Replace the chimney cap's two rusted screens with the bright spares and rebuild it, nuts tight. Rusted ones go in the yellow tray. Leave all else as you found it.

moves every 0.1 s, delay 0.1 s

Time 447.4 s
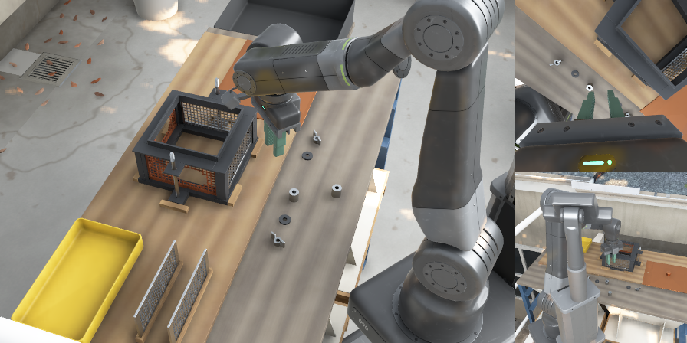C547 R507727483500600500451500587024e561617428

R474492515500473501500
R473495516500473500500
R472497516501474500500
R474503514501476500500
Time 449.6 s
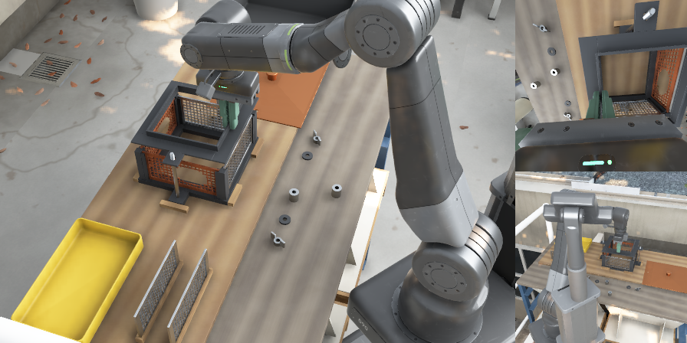C547 R486723495501600499405501533004e545623438

R505478487
R510484474
R516490461
R520495452
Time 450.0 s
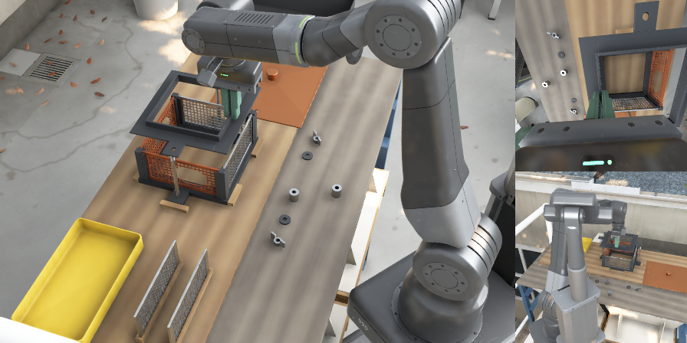C547 R488714490501600500406501533004e552620432

R521499449
R521501449
R521502449
R521502448500500501500
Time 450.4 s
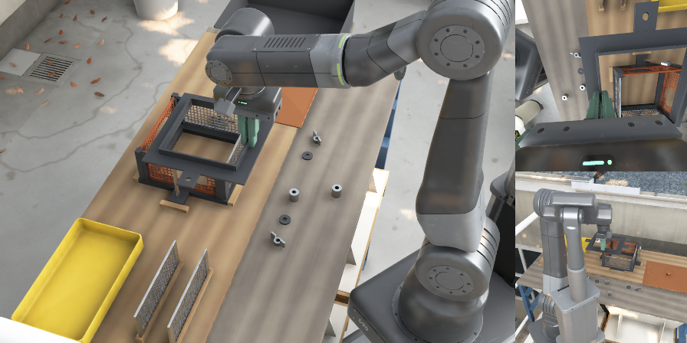C547 R497713469501600500405501533004e566615421

R521504448
R521505449
R521507449
R521509449
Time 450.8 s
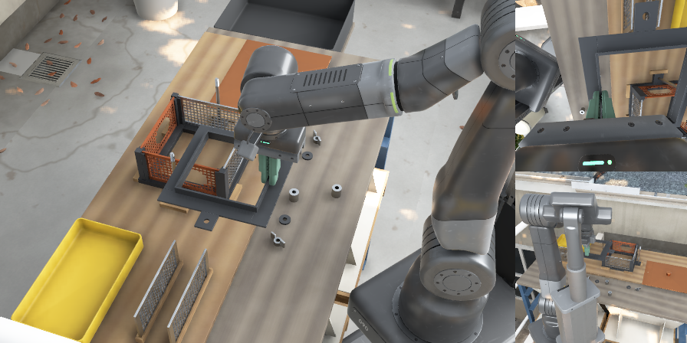C547 R506715447500600500405500533004e581614414

R520513450
R519515451
R519519452
R519523454
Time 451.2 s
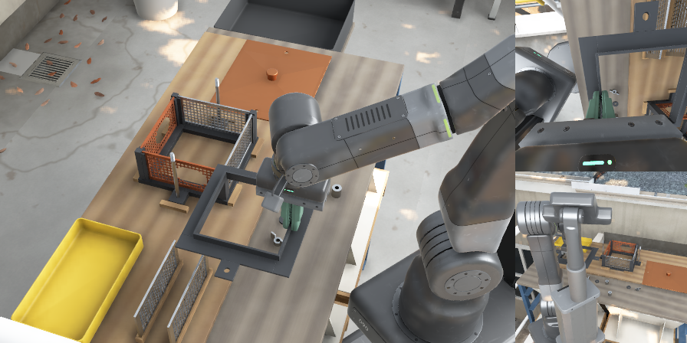C547 R515721425500600501405500533004e593615415

R517528457
R515533460
R512540466
R510544473
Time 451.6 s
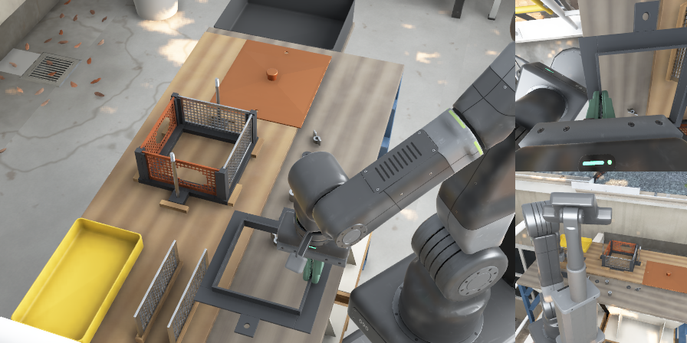C547 R522733407500600501405500533004e592614418

R506541482
R503535490
R501527495
R500519498
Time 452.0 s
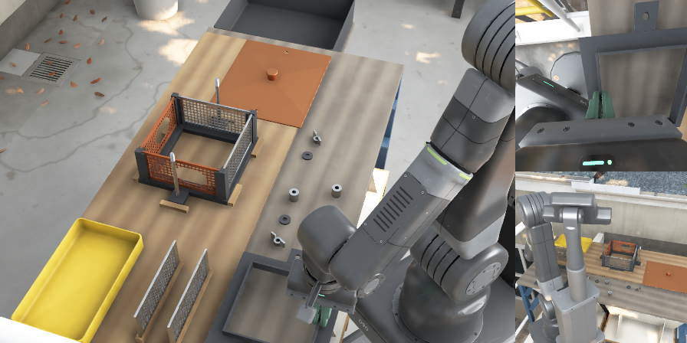C547 R526751399500600500405500533004e574614409

R500513500
R500509500500500501520
hold
hold
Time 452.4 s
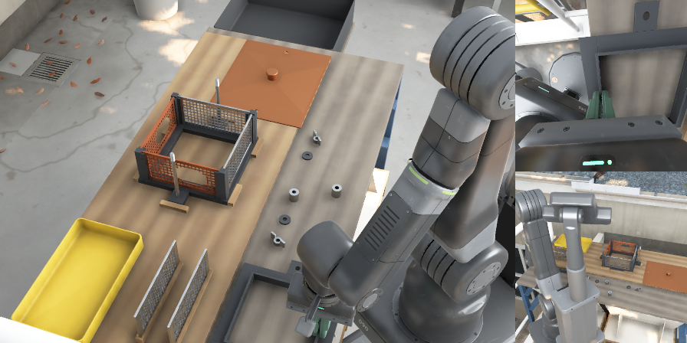C547 R526758398500600500406500533004e566616404

hold
hold
hold
hold
